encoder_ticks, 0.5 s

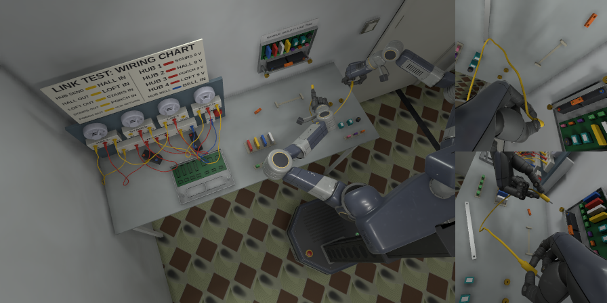R joints 30 99 -87 62 110 -72 -33, 597 -122 315, -6 -14 -99, 44 88 -15, 1, tips 17 34 106, 19 56 108, 6 45 63, -10 43 56, -22 42 51. L joints 38 96 -99 103 46 -43 -98, 615 71 325, 97 -26 0, 7 25 96, 0, tips 15 -38 125, 16 -56 125, 6 -44 68, -10 -41 60, -21 -41 54. Torso joints 692. Base. Camera 57 663 1474, 34 -10 -93, -34 -94 -3
2392,3169,1059,2753,3304,1226,1675,1,17,34,106,19,56,108,6,45,63,-10,43,56,-22,42,51,2484,3136,920,3218,2574,1563,928,0,15,-38,125,16,-56,125,6,-44,68,-10,-41,60,-21,-41,54,692,0,0,2048

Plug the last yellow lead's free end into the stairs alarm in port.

2371,3173,1064,2728,3310,1199,1660,0,18,39,103,20,51,105,7,44,63,-10,44,55,-21,41,52,2486,3137,920,3217,2576,1565,926,0,16,-44,123,17,-51,124,6,-44,67,-10,-41,60,-21,-40,54,692,0,0,2048
